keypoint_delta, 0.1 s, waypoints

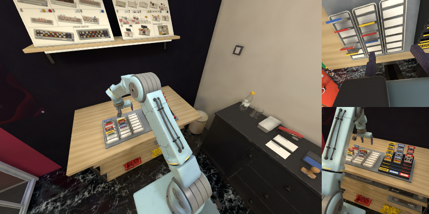R -290 548 576, -7 99 16, 89 -1 46, 72. Base. Camera 740, 0 65 76, 100 0 0

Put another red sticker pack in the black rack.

R435513465501501499501501499 B500500500
